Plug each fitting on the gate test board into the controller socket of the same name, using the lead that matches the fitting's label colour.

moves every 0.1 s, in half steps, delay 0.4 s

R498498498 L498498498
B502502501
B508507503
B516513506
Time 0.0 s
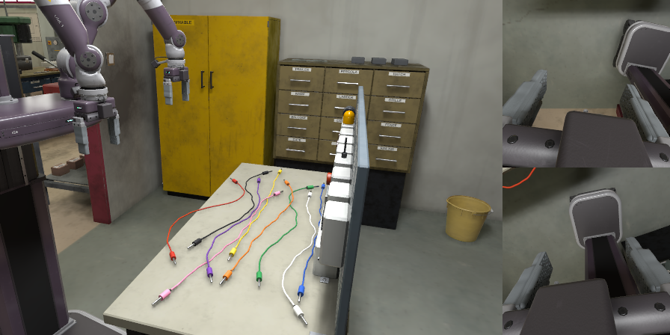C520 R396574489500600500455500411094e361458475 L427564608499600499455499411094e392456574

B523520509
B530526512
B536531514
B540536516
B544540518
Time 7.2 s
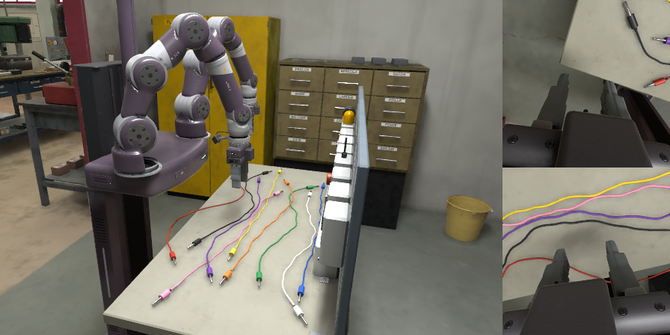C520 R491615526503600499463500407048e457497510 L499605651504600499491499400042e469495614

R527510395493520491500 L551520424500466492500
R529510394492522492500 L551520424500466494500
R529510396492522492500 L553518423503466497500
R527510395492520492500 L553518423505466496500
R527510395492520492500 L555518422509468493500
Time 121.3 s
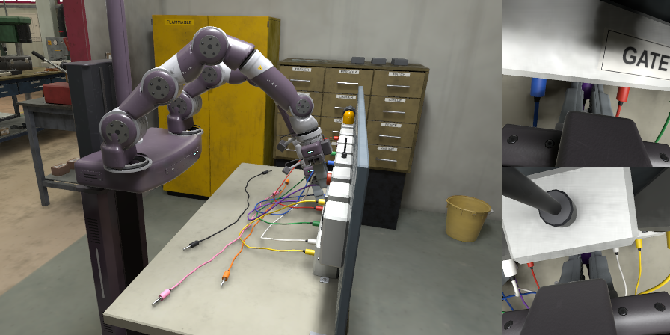C520 R552598486537592489473500404013e476506491 L562636538528589465474472408012e508529567

R494500502499500498500 L496498501499500496500
R490500503 L488498501
R490500501
R498500499 L498496499
R503500497500500500514 L503496497500502500514
hold
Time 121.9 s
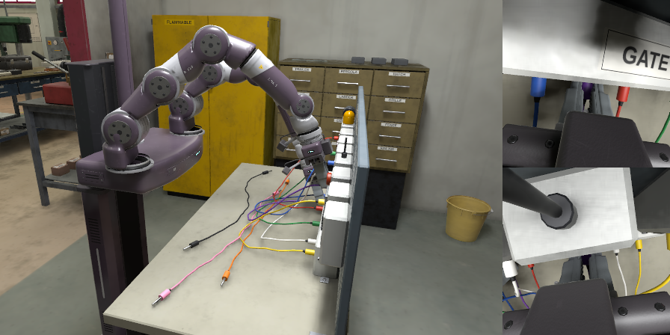C520 R553598486538592490473500404013e474504491 L561636538529589465474472408012e506527567

R500500500 L501498502
hold
hold
hold
R496498499
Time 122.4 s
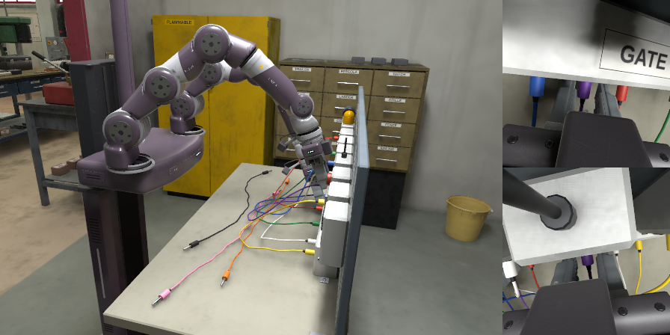C520 R553598486538592490473500404027e474504491 L561636538529589464473472408026e506527568

hold
hold
hold
R494492502 L493498504504488499500
R487484504500504500500 L486496508504478499500
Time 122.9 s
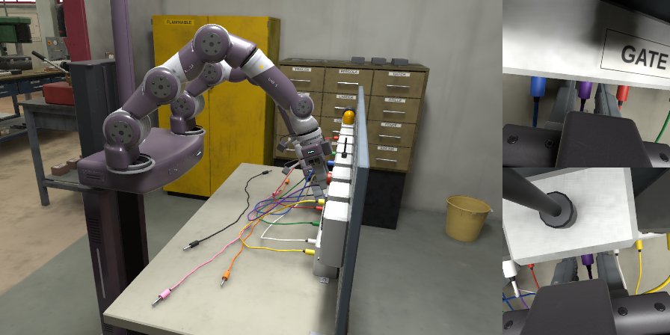C520 R553598486538592490473500404027e474504492 L561636538529589464473472408026e506527568

R470476511499514498500 L475494513502478499500
R453472517499526498500 L469494521501478504500
R432476523500532500500 L466494528503478512500
R418484527501532502500 L467494530505482519500
R421490522500528500500 L470494525510486522500
R430494515500524500500 L472496520512486522500
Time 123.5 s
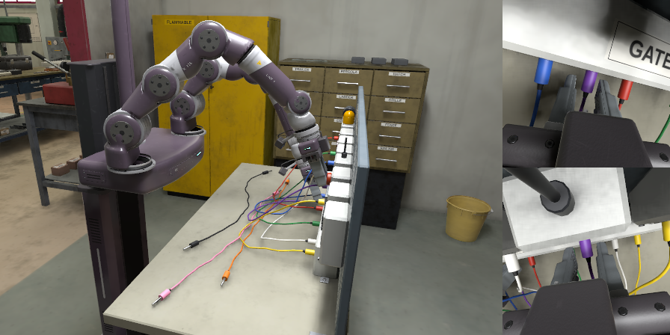C520 R550595487538592488468500405027e471501493 L559636540534589470485474405026e502525567

R432494511501524502500 L472498518514486521500
R427496500501526502500 L469498523519484516500
R423498490501526502500 L470496525521482509500
R420500483501526502500 L472494525521480502500
R420506474501528502500 L472496526522478496500
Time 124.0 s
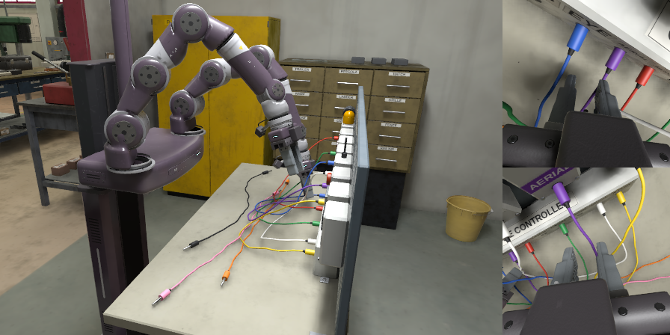C520 R532591493534592479446501416027e458492498 L552634546525595480503478402026e506517566

R420514466500530500500 L472496526518476491500
R427524456500532500500 L474496526509476487500
R436532447501532502500 L472496526502476485500
R437540439501534502500 L468496528500476484500
R437542437498534501500e519506480 L466496528499476482500
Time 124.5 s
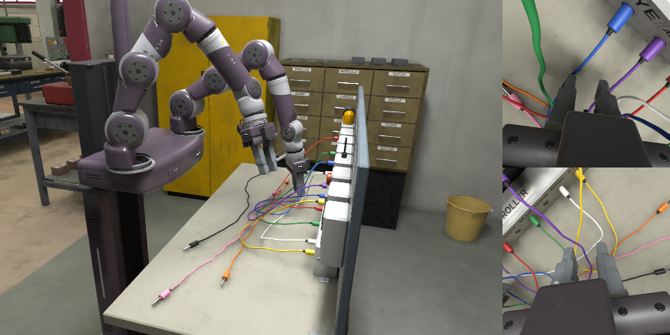C520 R510591490527592471425501433027e447487498 L543633553518598502523497403026e503513562

R439542436498534501500e523508479 L464498529499474482500
R440544434500534500500 L464500529498474486500
R439544432500532500500 L464500529500474492500
R438542434498532501500 L464498529503476497500
R438544434498534501500 L465498531504476501500
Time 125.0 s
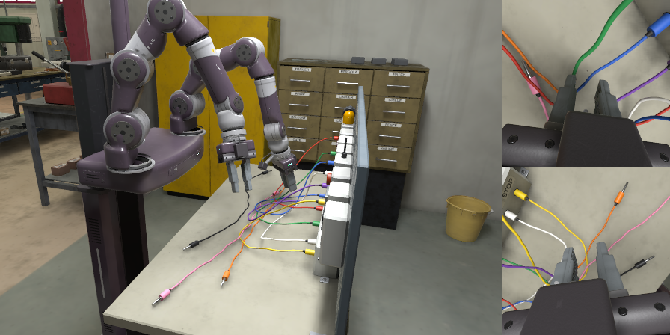C520 R492600475516592465408500460027e447487494 L536632560531595510544496410026e494512563

R439544432498534499500 L467496530505476503500
R439542432498534499500 L465496531505474505500
R438542432498532501500 L467496530505476505500
R438542432498532501500 L472496526504476505500
R438542432500534500500 L477496521503476503500
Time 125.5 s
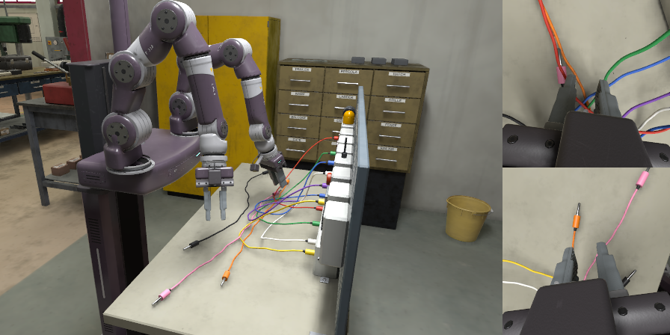C520 R477611459505592462401500487027e452493484 L528632567535592518561492421026e485513565

R438540434500534500500 L485498513503480503500
R444536441498532501500 L493500504503486503500
R463524456498532501500
R478514475498528501500 L499500502500498500500
R491504490498516501500
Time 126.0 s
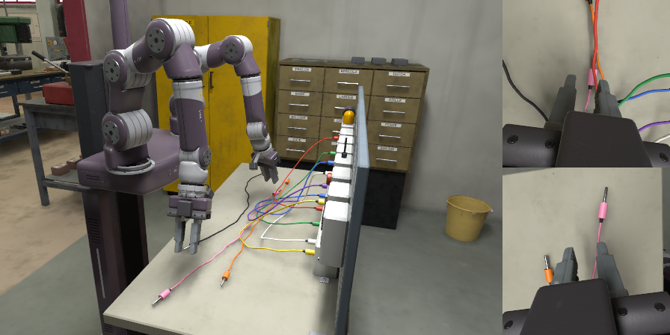C520 R459625439491592463403500522027e451503469 L519631575525592530579498439026e486511565

hold
hold
hold
hold
hold
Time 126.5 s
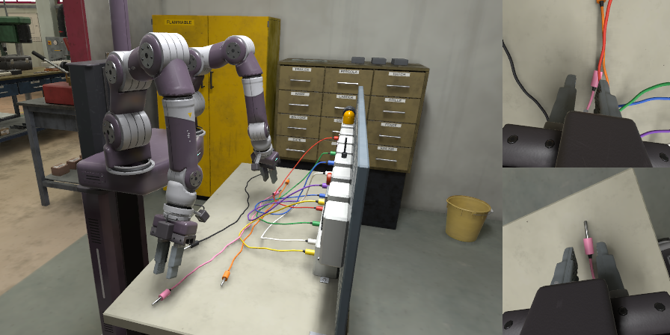C520 R451631429482592466411500546027e451509459 L519631576522592533583500445026e488511564

R500498500 L501498502
L501498504
hold
hold
R499512502500502500500 L496514499500504500495
R497528505500504500500 L494532500500506500500
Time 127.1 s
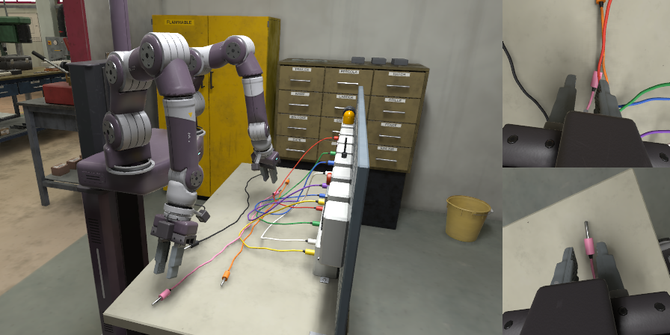C520 R451631429482592466411500546027e451509459 L519631576522592532583500445026e488511564

R497540505500506500500 L495538497500504500500
R497548503 L495536495
R497542503499502498500 L499526496
R499528502 L501516498
R499516502 L507508494
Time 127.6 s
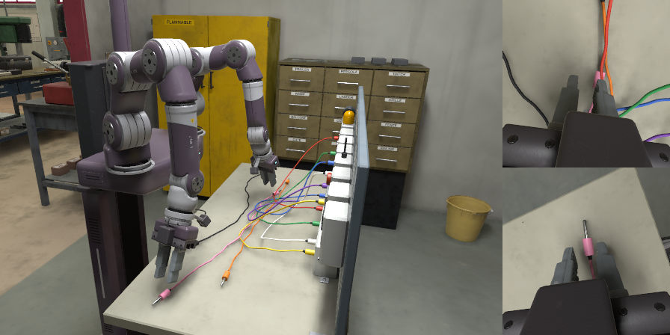C520 R451635429481592466412499548027e452512458 L518636576522592532582500442021e488514564

R499508502e492514508 L512504490
Re492506508 L517500487
L517498487
R498502501 L516498491
L511498495
